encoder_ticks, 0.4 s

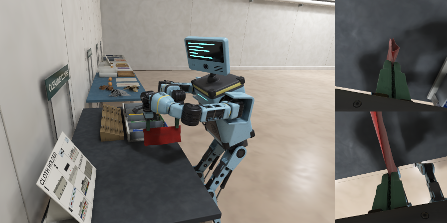R joints 116 -4 -86 94 -85 94 -82, 363 110 195, 0 0 -100, 1 -100 0, 2. L joints 114 23 -86 82 92 -96 59, 553 112 193, 0 0 -100, 0 -100 0, 2. Torso joints 448. Base. Camera 741 1285 743, -24 -91 -34, -97 24 4
3373,2000,1073,3118,1080,3113,1116,2,3351,2314,1074,2977,3092,959,2714,2,448,0,0,2048

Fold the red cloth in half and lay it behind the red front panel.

3373,2000,1074,3120,1080,3113,1116,3,3351,2314,1074,2978,3092,959,2715,3,448,3,-66,2048
